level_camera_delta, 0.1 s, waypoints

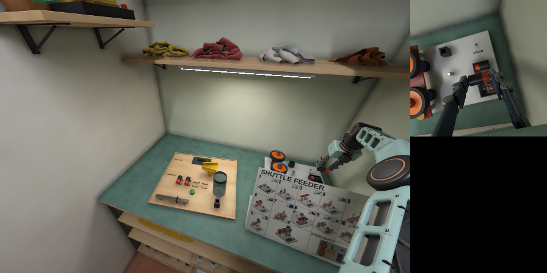R 638 575 573, 10 94 32, 95 1 -32, 49. Base. Camera 756, 0 56 83, 100 0 0

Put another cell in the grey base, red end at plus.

R509559500500500499490 B500500500
